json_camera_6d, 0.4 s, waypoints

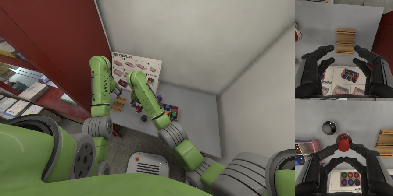R -56 48 694, -1 56 83, -96 -23 14, 22, tips 18 -18 147, 18 20 147, -18 6 142, -18 -7 142. L -236 -25 701, 0 57 82, -96 -22 15, 48, tips 19 32 146, 18 -32 147, -18 -32 146, -18 32 146. Base. Camera 715, 0 -57 -82
{"right": {"position": [-0.056, 0.048, 0.694], "rotation": [-0.270, 0.798, -0.539, -0.963, -0.229, 0.144], "gripper": 0.022, "thumb": [0.018, -0.018, 0.147], "index": [0.018, 0.020, 0.147], "middle": [-0.018, 0.006, 0.142], "ring": [-0.018, -0.007, 0.142]}, "left": {"position": [-0.236, -0.025, 0.701], "rotation": [-0.269, 0.794, -0.545, -0.963, -0.221, 0.153], "gripper": 0.048, "thumb": [0.019, 0.032, 0.146], "index": [0.018, -0.032, 0.147], "middle": [-0.018, -0.032, 0.146], "ring": [-0.018, 0.032, 0.146]}, "base": [0.000, 0.000, 0.000]}

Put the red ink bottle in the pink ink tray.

{"right": {"position": [0.079, 0.046, 0.691], "rotation": [-0.262, 0.799, -0.542, -0.965, -0.220, 0.142], "gripper": 0.007, "thumb": [0.018, -0.005, 0.142], "index": [0.018, -0.001, 0.139], "middle": [-0.018, 0.001, 0.140], "ring": [-0.018, -0.003, 0.140]}, "left": {"position": [-0.235, -0.025, 0.701], "rotation": [-0.269, 0.794, -0.544, -0.963, -0.222, 0.152], "gripper": 0.048, "thumb": [0.019, 0.033, 0.146], "index": [0.018, -0.032, 0.147], "middle": [-0.018, -0.032, 0.146], "ring": [-0.018, 0.032, 0.146]}, "base": [0.000, 0.000, 0.000]}
